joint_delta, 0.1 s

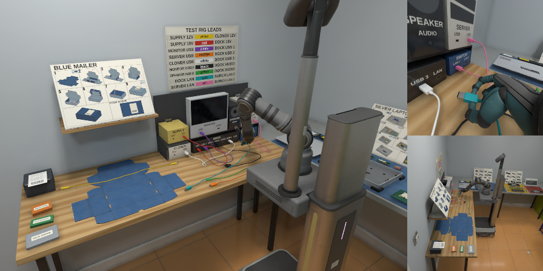R joints -44 54 -45 120 52 -12 63, 522 -80 47, 57 8 -82, 13 -99 0, 4, tips 14 27 90, 21 49 92, 6 38 53. Torso joints 580. Base. Camera -641 873 753, 80 -45 -40, -50 -87 -1

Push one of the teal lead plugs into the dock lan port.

R480693393340620656528496t503517490i497484488m500500500 B500500500
